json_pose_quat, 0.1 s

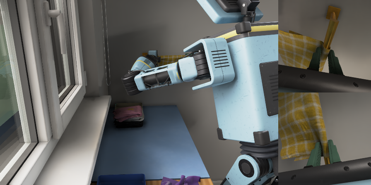R 603 -71 1130, 100 3 -3, 3 -1 100, 19. L 683 116 1131, 78 -63 -4, 4 -2 100, 19. Base. Camera -769 917 1416, 87 -40 -30, -43 -90 -3
{"right": {"position": [0.603, -0.071, 1.130], "rotation": [0.483, 0.504, 0.510, 0.503], "gripper": 0.019}, "left": {"position": [0.683, 0.116, 1.131], "rotation": [0.627, 0.650, 0.315, 0.293], "gripper": 0.019}, "base": [0.000, 0.000, 0.000]}

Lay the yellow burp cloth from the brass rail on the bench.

{"right": {"rotation": [0.482, 0.505, 0.512, 0.501], "gripper": 0.015}, "left": {"position": [0.683, 0.116, 1.132], "rotation": [0.630, 0.646, 0.313, 0.295], "gripper": 0.014}}
